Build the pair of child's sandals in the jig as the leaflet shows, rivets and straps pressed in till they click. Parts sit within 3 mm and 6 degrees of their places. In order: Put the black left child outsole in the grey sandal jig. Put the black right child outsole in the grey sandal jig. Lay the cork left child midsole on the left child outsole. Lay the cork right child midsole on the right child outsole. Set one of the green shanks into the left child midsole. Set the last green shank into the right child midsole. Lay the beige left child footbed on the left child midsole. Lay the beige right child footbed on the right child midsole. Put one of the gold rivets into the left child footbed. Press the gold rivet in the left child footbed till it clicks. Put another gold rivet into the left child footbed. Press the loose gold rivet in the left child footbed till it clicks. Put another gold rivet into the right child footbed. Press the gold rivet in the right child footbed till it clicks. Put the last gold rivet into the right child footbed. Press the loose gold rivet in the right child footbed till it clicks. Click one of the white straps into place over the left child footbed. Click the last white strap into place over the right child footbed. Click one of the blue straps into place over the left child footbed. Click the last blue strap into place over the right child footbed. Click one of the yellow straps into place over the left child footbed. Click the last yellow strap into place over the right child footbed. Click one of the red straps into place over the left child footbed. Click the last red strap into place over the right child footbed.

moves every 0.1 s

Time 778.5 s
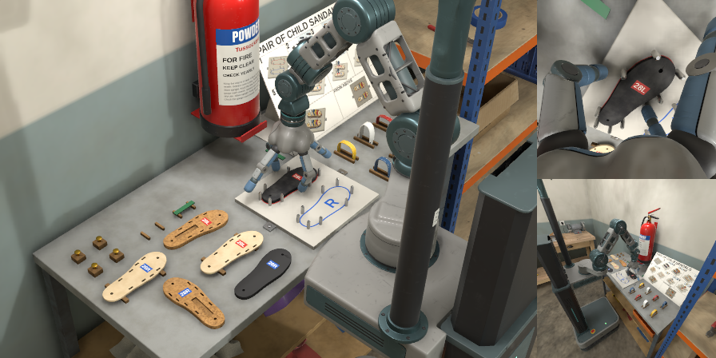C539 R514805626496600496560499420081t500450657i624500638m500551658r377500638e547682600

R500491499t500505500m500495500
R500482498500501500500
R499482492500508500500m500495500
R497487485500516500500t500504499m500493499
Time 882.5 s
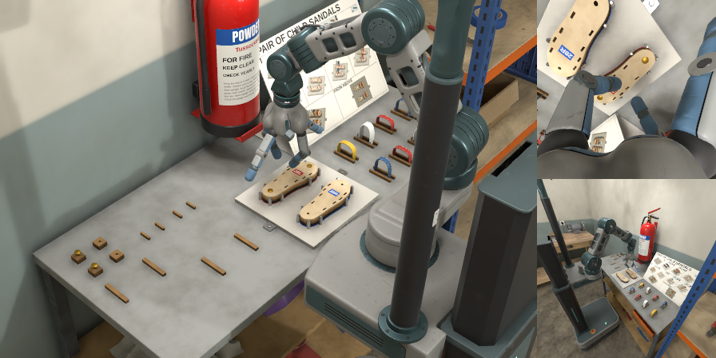C539 R511785619500600500427500568028t500477657i624500638m500524658r376500638e559679585

R450496475
R450498475
R450499475e469512496
R450499475
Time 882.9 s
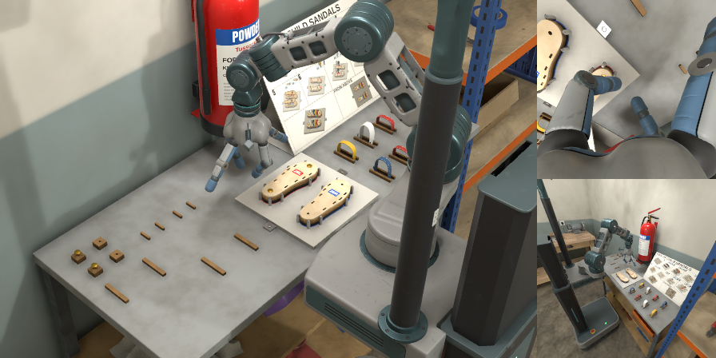C539 R486784607500600500427500568028t500477657i624500638m500524658r376500638e546682584

R451500474
R450501475
R450501475
R450501475
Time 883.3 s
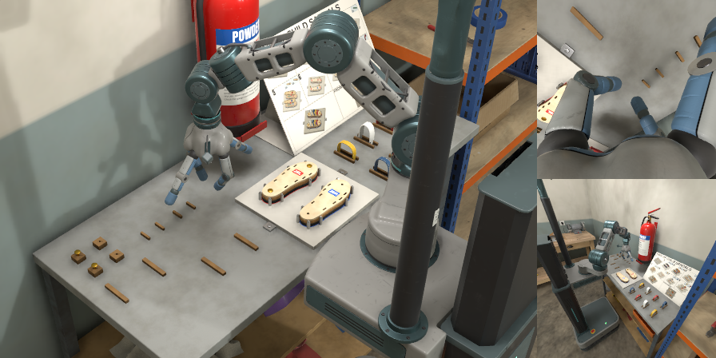C539 R467784598500600500427500568028t500477657i624500638m500524658r376500638e530687582

R450503475
R450505475
R451505475e459522491
R451505475
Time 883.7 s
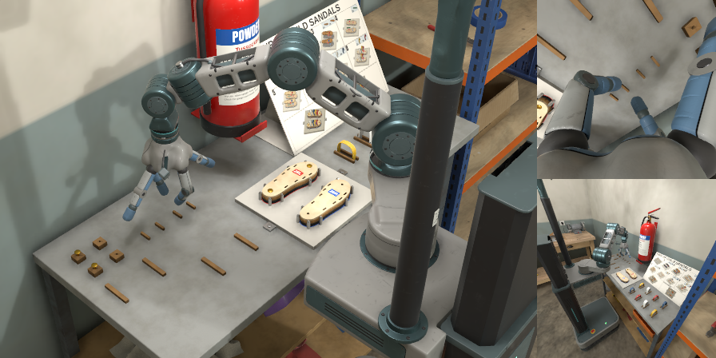C539 R443786586500600500427500568028t500477657i624500638m500524658r376500638e512694579

R451505475
R450506475
R450507475
R450508476
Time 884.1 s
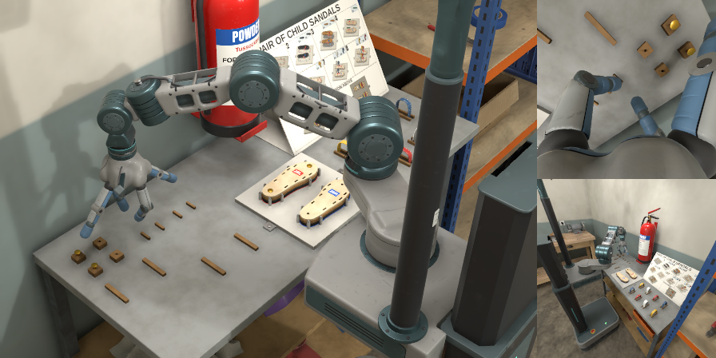C539 R421788575500600500427500568028t500477657i624500638m500524658r376500638e493703574

R451509476
R451509475e456529478
R452509476e457531476
R457510478e461530475
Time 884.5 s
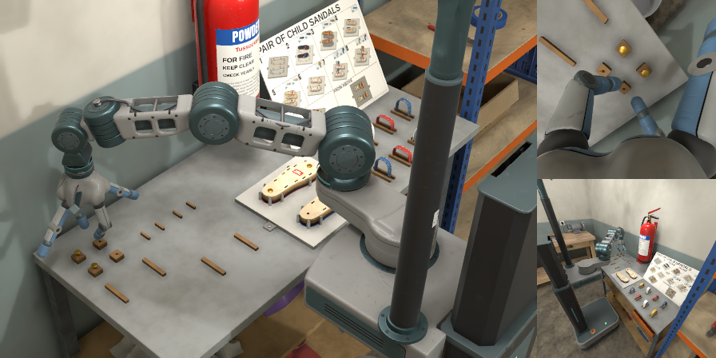C539 R401792565501600500427501568028t500477657i624500638m500524658r376500638e474716565

R471513485
R486515493
R496509499
hold
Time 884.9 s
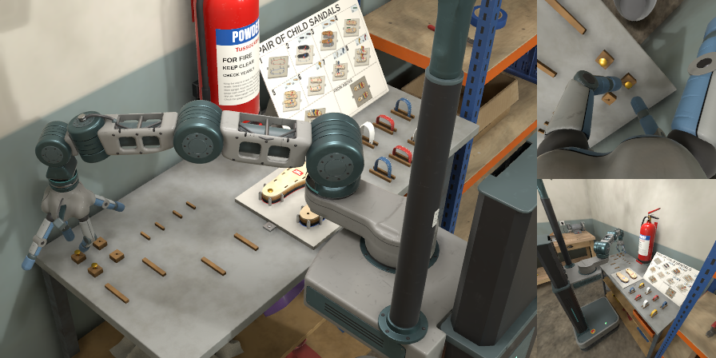C539 R395797563500600500427500568028t500477657i624500638m500524658r376500638e466723559

R500500500
hold
R500502501t500501500m500499500
R499507501t500502499i498500502m500496498r501500501
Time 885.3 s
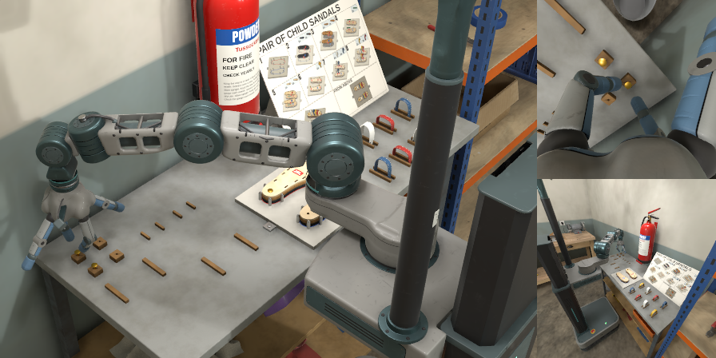C539 R395798563500600500427500568027t500477657i624500638m500523658r376500638e467723559

R498513501t500503500i500500499m500497500r500500499
R498515501t500502500i499500501m500497499r501500501
R499512501500500500500t500501500i497500503r503500502
R500510501t500501500i501500499r499500500
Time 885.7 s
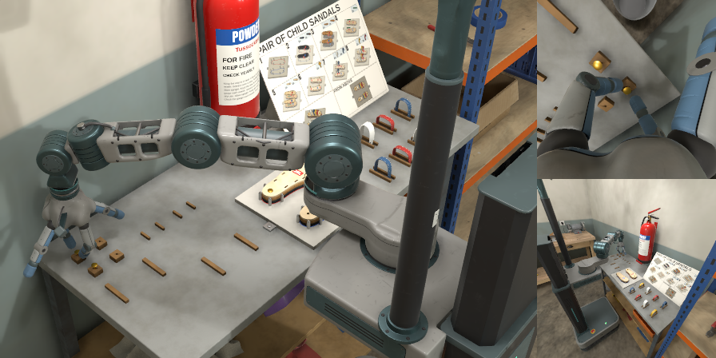C539 R394803563500600500427500568022t500479657i622500640m500520657r378500640e465726559

R499509500i498500502m500498499r502500502
Ri502500498m500499500r499500499
R500501500t500501500i499500500m500499500r502500502
R501500501i499500501m500499500
